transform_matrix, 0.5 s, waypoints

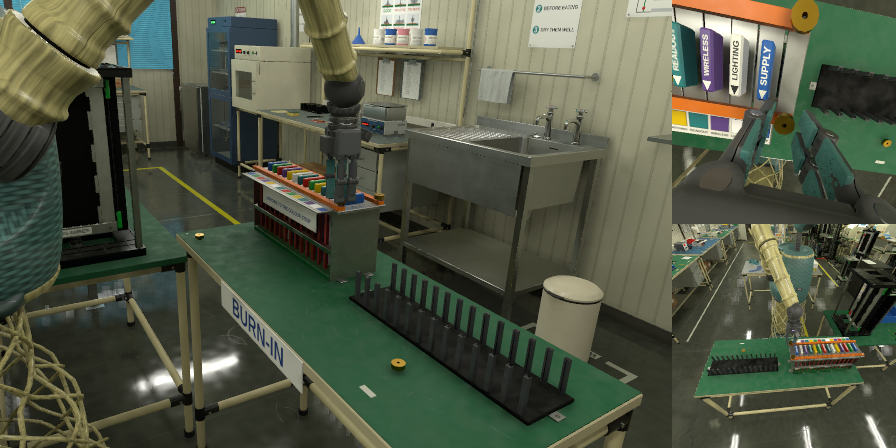R 724 -242 228, 1 0 -100, -29 -96 0, 32. Base. Camera -84 -1080 538, 65 69 -32, 73 -68 4
matrix: 0.956 -0.293 0.006 0.724 -0.293 -0.956 -0.004 -0.242 0.006 0.002 -1.000 0.228; gripper: 0.032
base: 0.000 0.000 0.000

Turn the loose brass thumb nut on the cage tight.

matrix: 0.654 0.756 0.004 0.724 0.756 -0.654 -0.005 -0.242 -0.001 0.006 -1.000 0.228
